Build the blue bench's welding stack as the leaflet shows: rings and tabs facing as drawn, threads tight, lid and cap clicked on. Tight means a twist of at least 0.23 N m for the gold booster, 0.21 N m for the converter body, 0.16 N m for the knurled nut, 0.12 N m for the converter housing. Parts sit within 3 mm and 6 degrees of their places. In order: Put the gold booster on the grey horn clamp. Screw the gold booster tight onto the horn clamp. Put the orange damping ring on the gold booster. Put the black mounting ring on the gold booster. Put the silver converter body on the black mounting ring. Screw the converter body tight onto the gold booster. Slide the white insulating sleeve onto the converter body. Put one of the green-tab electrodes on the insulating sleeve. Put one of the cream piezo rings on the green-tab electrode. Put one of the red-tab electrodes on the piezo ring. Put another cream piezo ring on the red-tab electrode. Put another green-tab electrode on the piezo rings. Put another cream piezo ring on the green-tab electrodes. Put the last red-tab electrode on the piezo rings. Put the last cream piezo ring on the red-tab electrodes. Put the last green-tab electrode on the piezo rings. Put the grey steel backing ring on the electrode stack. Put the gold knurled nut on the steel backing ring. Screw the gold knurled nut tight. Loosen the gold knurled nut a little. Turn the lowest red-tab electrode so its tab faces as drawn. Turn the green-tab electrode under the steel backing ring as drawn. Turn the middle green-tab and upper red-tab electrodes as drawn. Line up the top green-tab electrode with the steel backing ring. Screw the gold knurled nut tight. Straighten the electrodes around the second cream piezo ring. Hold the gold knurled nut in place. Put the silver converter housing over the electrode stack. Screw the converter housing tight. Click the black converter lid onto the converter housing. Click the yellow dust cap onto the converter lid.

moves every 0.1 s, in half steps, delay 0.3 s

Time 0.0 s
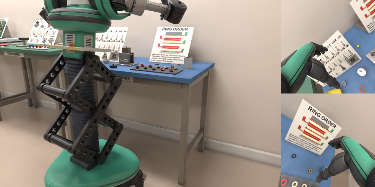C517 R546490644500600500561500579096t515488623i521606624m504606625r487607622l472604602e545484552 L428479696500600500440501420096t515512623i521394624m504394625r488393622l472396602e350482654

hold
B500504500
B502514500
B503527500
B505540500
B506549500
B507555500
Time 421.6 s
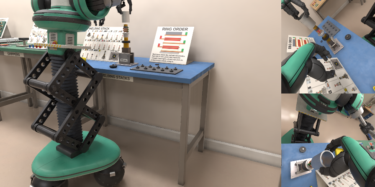C517 R476479668500600500408500461047t515510624i524572625m507573625r490542556l478542551e502449601 L422498706500600500420500561036t515479624i524427626m506428625r490460566l479461560e334480693

hold
R501510497
R500524496
R500542496
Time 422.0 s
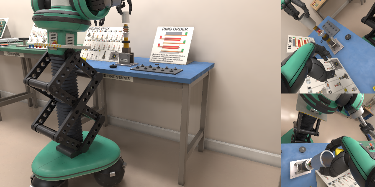C517 R476479668500600500408500462047t515510624i524572625m507573625r490542556l478542551e502449601 L422498706500600500420500561036t515479624i524427626m506428625r490460566l479461560e334480693

R499552498
R500558500e510522494
R500554500e509520495
R499542498e507514496
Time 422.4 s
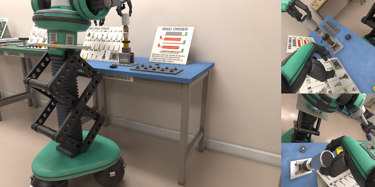C517 R476484667500600500408500462047t515510624i524572625m507573625r490542556l478542551e503452600 L422498706500600500420500561036t515479624i524427626m506428625r490460566l479461560e334480693

R499528498
hold
R500504500
hold
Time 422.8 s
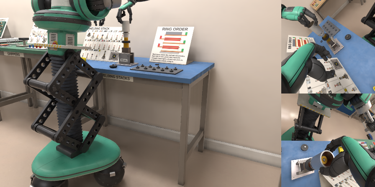C517 R476495667500600500408500462047t515510624i524572625m507573625r490542556l478542551e505456599 L422498706500600500420500561036t515479624i524427626m506428625r490460566l479461560e334480693

hold
R501504502500542500500
R499504503499586498500t500515499i500494499m499493498e542500432
R499504503500608500500
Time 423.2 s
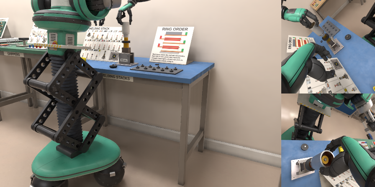C517 R476497667500600500408500462047t515510624i524572625m507572625r490542556l478542551e505456599 L422498706500600500420500561036t515479624i524427626m506428625r490460566l479461560e334480693

R502502503500610500500t500514499e538482406
R503502505501610502500m500494499
R503502505503610501500
R502502503503608501500e507458429
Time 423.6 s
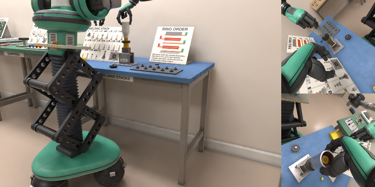C517 R476497668501600499404501527047t514510624i524572625m506573625r490542556l478542551e513455584 L422498706500600500420500561036t515479624i524427626m506428625r490460566l479461560e334480693

R502502503500604500500
R504502502500600500500e482428464
R504502502502598499500
R503500501502596499500
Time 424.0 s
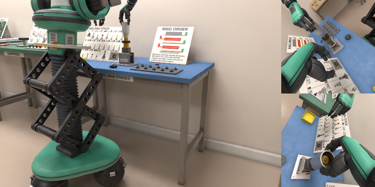C517 R476496669500600500448501586047t514510624i524572625m506573625r490542556l478542551e515447570 L422498706500600500420500561036t515479624i524427626m506428625r490460566l479461560e334480693

R503500501500596500500e460432519
R503502501500600500500t503513499
R504500500500606500500
R504500500499608498500e439448570
